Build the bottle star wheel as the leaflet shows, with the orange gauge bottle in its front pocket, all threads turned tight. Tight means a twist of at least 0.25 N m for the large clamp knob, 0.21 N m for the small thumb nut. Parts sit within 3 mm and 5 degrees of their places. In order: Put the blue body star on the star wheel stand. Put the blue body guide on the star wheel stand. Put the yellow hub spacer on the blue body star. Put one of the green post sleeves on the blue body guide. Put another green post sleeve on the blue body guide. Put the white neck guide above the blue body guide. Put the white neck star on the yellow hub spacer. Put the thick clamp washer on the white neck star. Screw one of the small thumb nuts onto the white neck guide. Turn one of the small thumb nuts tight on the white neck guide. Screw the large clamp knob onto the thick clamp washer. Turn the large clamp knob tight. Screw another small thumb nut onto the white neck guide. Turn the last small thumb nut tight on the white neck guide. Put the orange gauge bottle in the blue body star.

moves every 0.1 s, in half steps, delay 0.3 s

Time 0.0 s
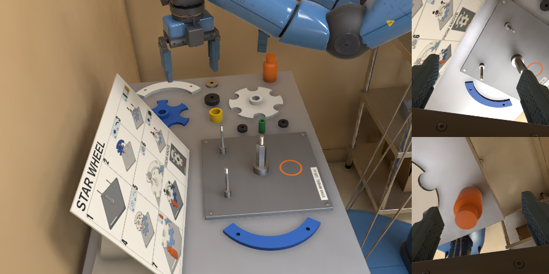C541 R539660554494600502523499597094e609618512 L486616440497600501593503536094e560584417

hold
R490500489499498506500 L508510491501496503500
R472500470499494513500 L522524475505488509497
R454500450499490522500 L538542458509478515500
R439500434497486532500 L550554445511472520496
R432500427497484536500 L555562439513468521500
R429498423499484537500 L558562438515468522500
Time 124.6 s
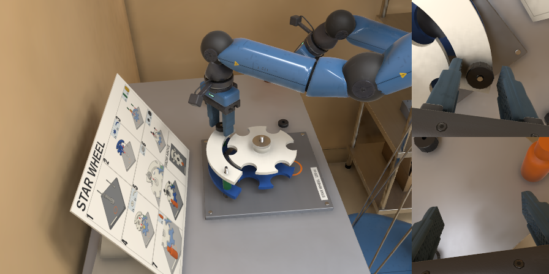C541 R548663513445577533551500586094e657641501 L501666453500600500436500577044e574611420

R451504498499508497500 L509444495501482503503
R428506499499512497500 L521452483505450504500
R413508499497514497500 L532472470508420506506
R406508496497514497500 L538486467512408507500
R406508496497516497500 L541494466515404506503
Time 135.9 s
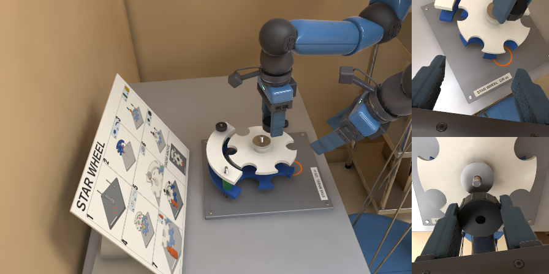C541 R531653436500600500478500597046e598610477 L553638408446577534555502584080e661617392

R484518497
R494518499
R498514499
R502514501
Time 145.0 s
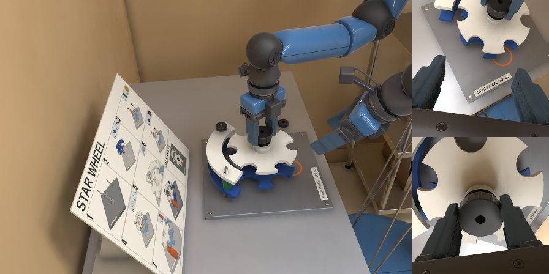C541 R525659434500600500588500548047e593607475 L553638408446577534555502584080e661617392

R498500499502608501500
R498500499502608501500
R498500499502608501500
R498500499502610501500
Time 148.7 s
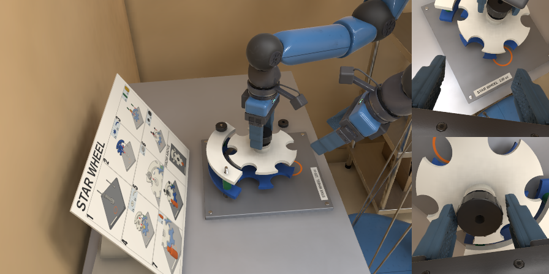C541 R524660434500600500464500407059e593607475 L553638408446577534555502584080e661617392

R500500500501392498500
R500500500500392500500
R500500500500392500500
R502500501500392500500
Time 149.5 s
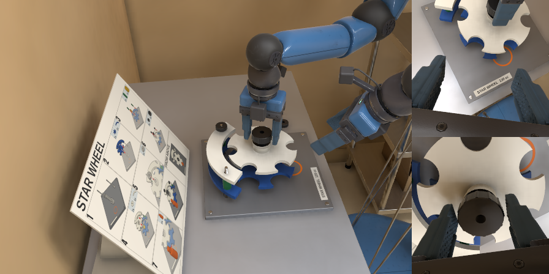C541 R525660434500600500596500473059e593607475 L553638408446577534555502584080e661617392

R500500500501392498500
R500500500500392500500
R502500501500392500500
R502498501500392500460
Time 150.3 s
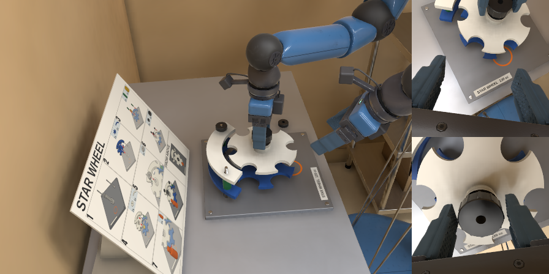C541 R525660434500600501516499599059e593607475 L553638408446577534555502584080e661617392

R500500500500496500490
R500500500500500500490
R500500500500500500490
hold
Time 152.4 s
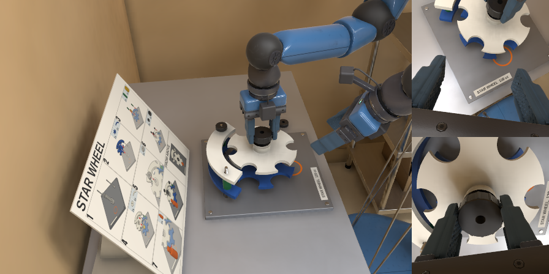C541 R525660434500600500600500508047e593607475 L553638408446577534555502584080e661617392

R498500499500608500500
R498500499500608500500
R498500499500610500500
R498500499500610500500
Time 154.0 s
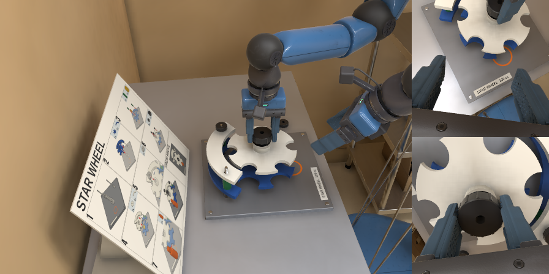C541 R525660434500600500401500512047e593608475 L553638408446577534555502584080e661617392

R500500500501520498500
hold
R500500500500500500500
hold
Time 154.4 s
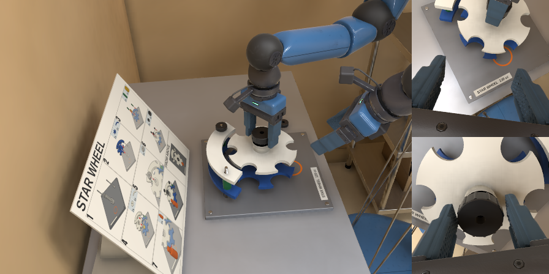C541 R525660434500600500431500572059e593607475 L553638408446577534555502584080e661617392

hold
R502500501500456500500
R502500501500412500500
R500498500500398500500
R500498500500398500500
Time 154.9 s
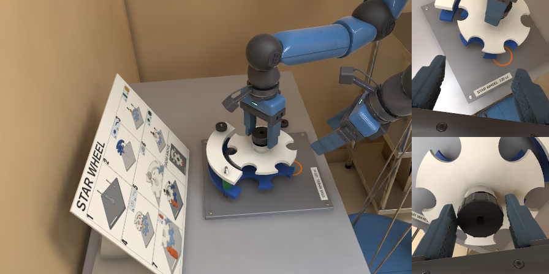C541 R524660434500600500429500570059e593607475 L553639408446577534555502584080e661617392

R500500500500398500500
R500500500500398500500
R500500500498398499500
R500500500498398499500
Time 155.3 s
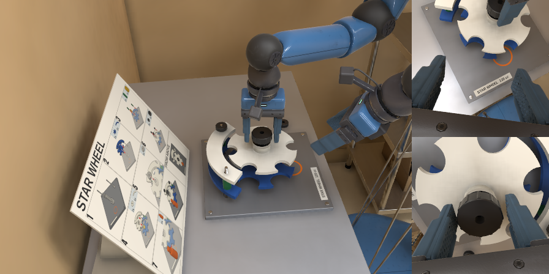C541 R525660434500600500400500500059e593607475 L553639408446577534555502584080e661617392

R500500500500398500500
R502498501500398500500
R502498501500398500500
R500500500500398500500
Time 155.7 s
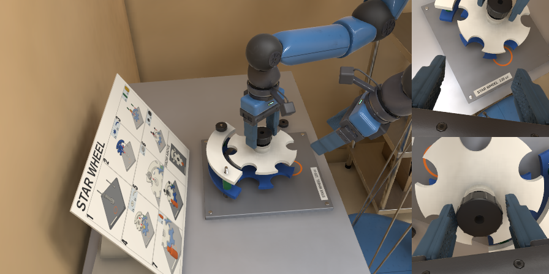C541 R524660434500600500429500429059e593607475 L553639408446577534555502584080e661617392

R500500500500398500500
R500498500500398500500
R500500500500398500500
R500500500500398500500
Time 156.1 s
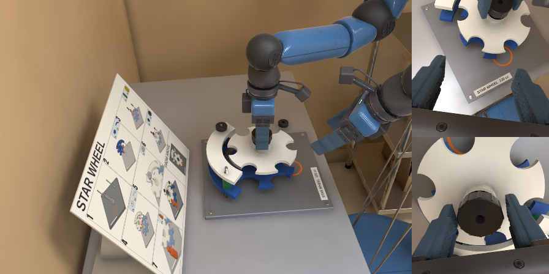C541 R525660434500600500501500400059e593607475 L553638408446577534555502584080e661617392

R500500500500398500500
R500498500500398500500
R500498500500398500500
R500500500500398500460
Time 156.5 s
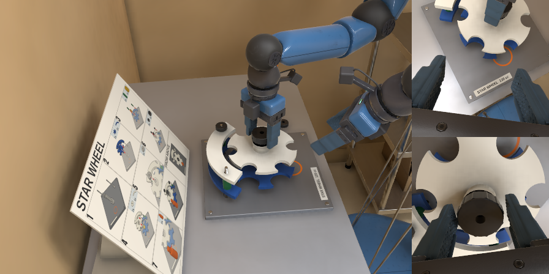C541 R525660434500600500571500430059e593607475 L553639408446577534555502584080e661617392

R500500500500398500460
R500500500500404500460
R500500500500440500460
R499500502500480500490
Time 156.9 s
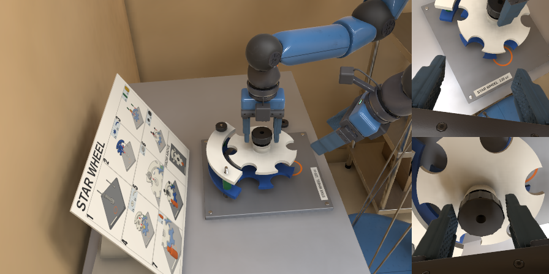C541 R525660434500600500600500501058e593607475 L553639408446577534555502584080e661617392

R499500502500498500490
R500500500500500500490
hold
hold
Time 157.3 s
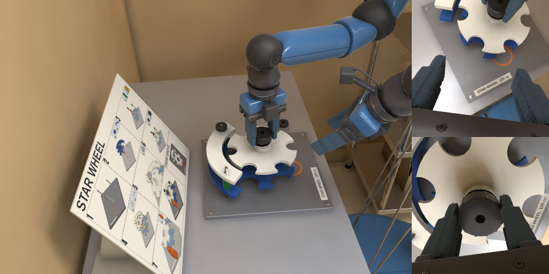C541 R525660434501600500593499537046e593607475 L553638408446577534555502584080e661617392

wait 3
R499500502500544500500
R499500502502588501500
R499500502502602501500
R500500500502604501500
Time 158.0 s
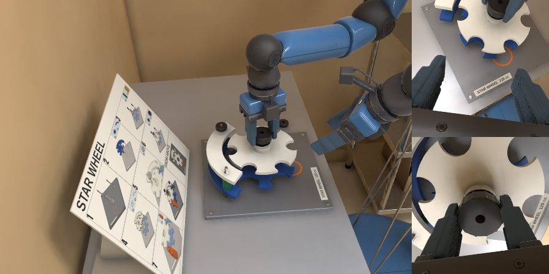C541 R525660434501600500594499533046e593607475 L553638408446577534555502584080e661617392

R500500500502604501500
R500500500502602501500
R500500500502602501500
R500500500502602501500
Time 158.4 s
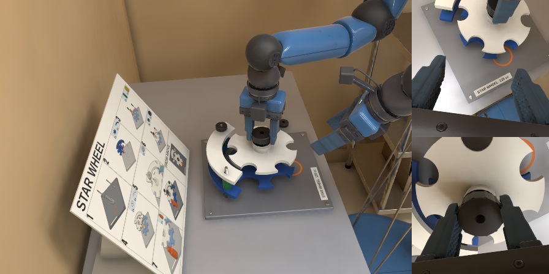C541 R525660434501600500590499456046e593607475 L553639408446577534555502584080e661617392

R500500500502602501500
R500500500503602499500
R500500500503602499500
R500500500503604499500
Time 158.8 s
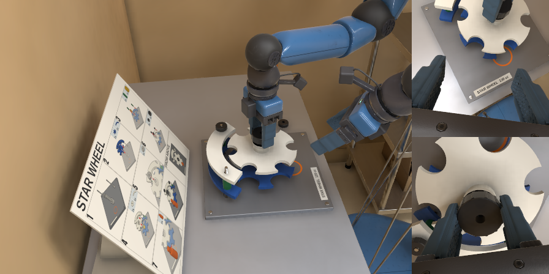C541 R525660434501600499533499406046e593607475 L553638408446577534555502584080e661617392

R500500500503604499500
R500500500503598499500
R500500500503574499500
R500500500500488500500
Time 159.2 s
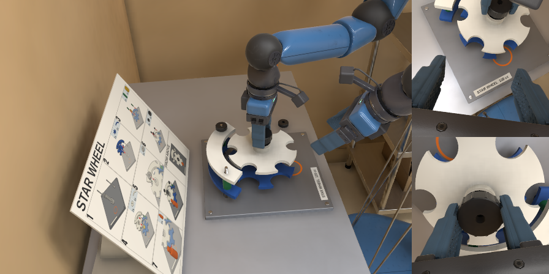C541 R525660434500600499456499410046e593607475 L553638408446577534555502584080e661617392

hold
hold
R500500500499498502490
R500500500500498500490
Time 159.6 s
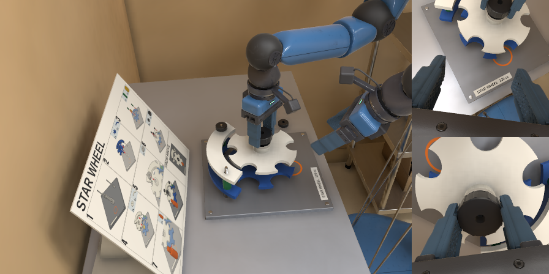C541 R525660434501600499436500423046e593608475 L553639408446577534555502584080e661617392

R500500500500502500490
R500500500500532500500
R500500500500562500500
R500500500500550500500
R500500500500522500500
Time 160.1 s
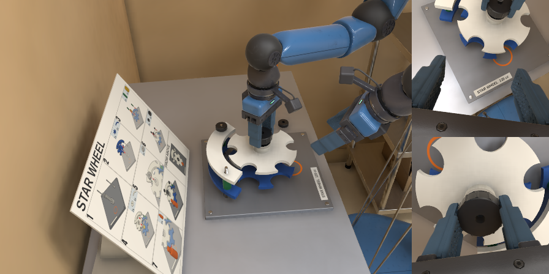C541 R525660434501600499435500424045e593607475 L553638408446577534555502584080e661617392

hold
hold
R500500500500506500516
hold
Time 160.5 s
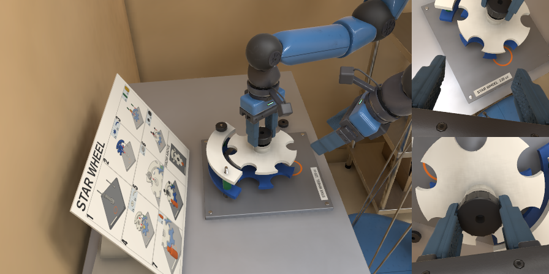C541 R525660434500600499418500443045e593607475 L553638408446577534555502584080e661617392

hold
hold
hold
hold
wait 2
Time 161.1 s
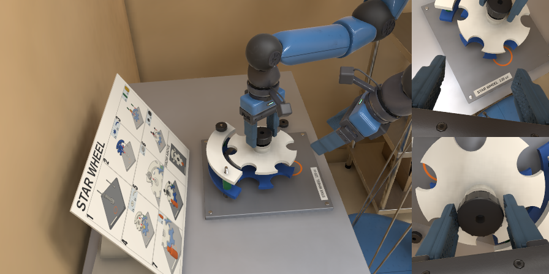C541 R525660434500600499417500444061e593607475 L553639408446577534555502584080e661617392

R501472503499502502500 L504506511497510497500
R502448510499506502503 L510514522495522496500
R508452541499522506500 L513520530493530495500
R516470573498538510504 L515524537494534493500
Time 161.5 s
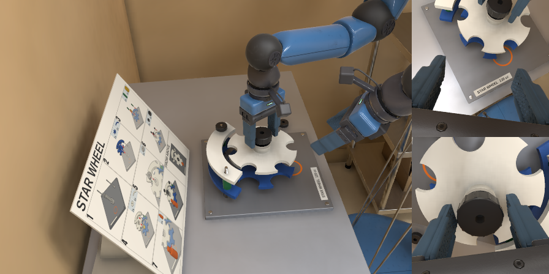C541 R525660434500600499417500445061e593607475 L553639409447577534556502583080e661617392

R521486592494548513500 L515526546494536493500
R522496599494552515506 L514528552495538496500
R523502602494552515500 L510532561497538497500
R522502599492550514500 L506534570500536496500
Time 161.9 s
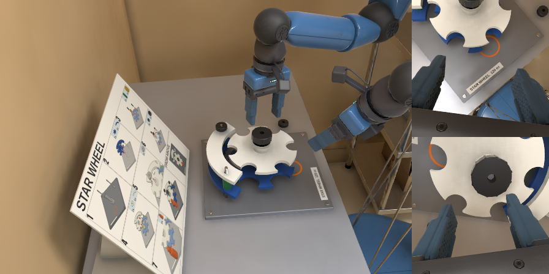C541 R527650445494600498407493463065e598611480 L556644416459581542574502567080e658618391

R521502596489550515500 L498536584502530496500
R521502598489550515505 L489538596503522499500
R522502599487550514500 L483536599504512500500
R522500599485550513500 L478534602504506502500
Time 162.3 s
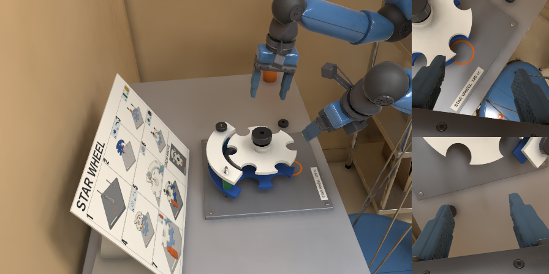C541 R532650468481598496402481503067e613618492 L558651431475583550590501544080e651619389

R523500597484550513500 L475534603502506501500
R521500596481548514504 L476534601502504501500
R521500598481548514500 L476532594504504502500
R521500598479548513500 L480528585
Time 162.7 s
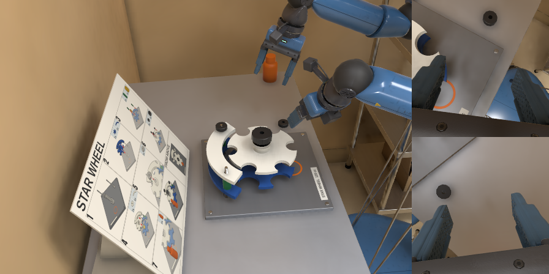C541 R537651490469595495413474543072e629620498 L554660453480582553594500535080e640620390

R521500596477546512500 L484522567502502501500
R521500596477546512505 L486516546502502501500
R522500599475546513500 L492506523
R521500596475544513500
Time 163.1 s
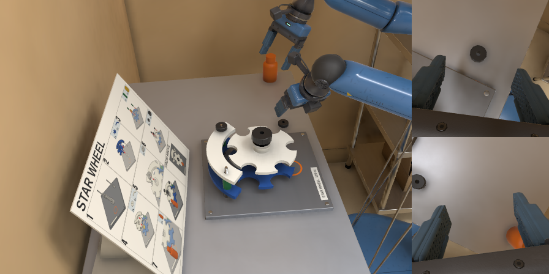C541 R541651512457590493438477575076e640620497 L549667474482581555595500531080e628619397

R520500589476540511500 L500498500
R518500580476536509500
R514500563482528507500
R510500543488518503503
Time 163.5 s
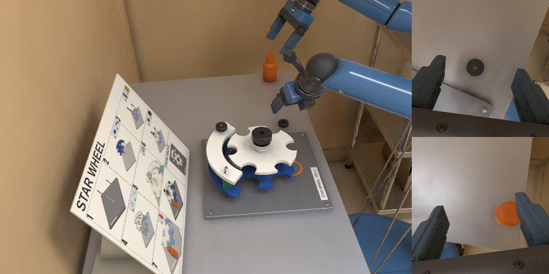C541 R546651534446584492470490595081e642619493 L548668478482581556595500531080e625619400

R506500522493510501500
R501498507
hold
hold
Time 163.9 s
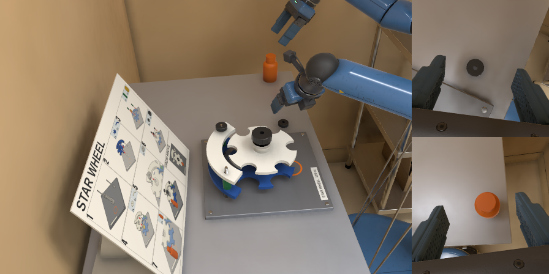C541 R549651546440580492488502599081e638620493 L548668478482581556595500531080e625619400

hold
L500500500
hold
hold
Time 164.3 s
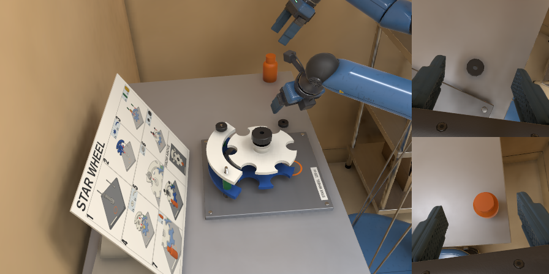C541 R549651546440580492489502599084e637620494 L548668478482581556595500531080e625619400

L499506502493500497497
L498514504483500495500
L498520506474500491500
L497526507468500488500
L497526507465500489500
L495524507465500489482
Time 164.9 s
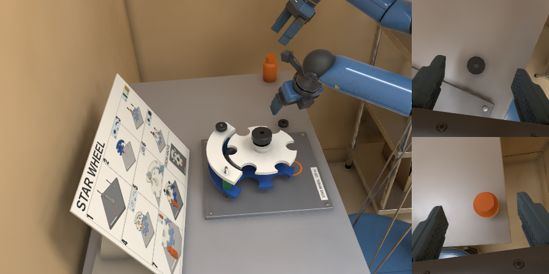C541 R549650546440580492489502599084e637620494 L548671478484586548595500531080e622618402

L496524505465500489500
L498528506465500489491
L498532506467500490500
L498536506474500491500
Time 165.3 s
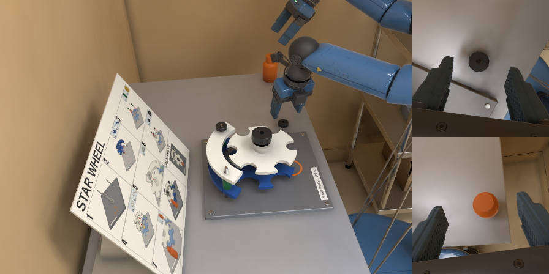C541 R549651546440580492489502599084e637620494 L547676480492597524595500531059e613614412

L499540502483500495500
L500538500
L501522498498500499500
L501506498
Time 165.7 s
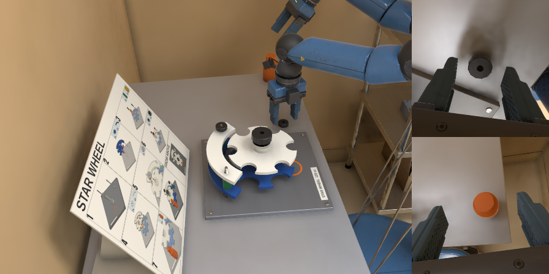C541 R549651546440580492489502599084e637620494 L546684481500600502595500531054e603605425

hold
hold
R500500500 L500500500500500500460
L500500500500500500460
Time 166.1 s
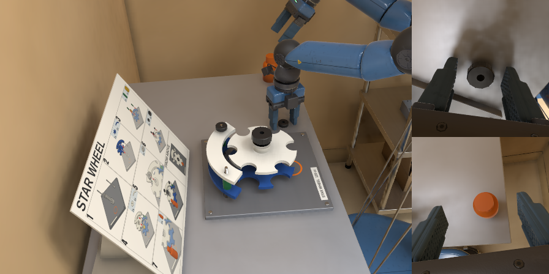C541 R549650546440580492489502599084e637620494 L546689481500600500595500531054e600602429

L500498500500500500460
hold
L502500501500500500460
hold
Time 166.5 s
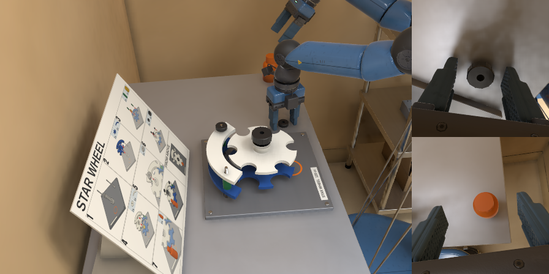C541 R549651546440580492489502599084e637620494 L546688481500600500595500531040e600602429

L500500500
hold
hold
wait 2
L495474496
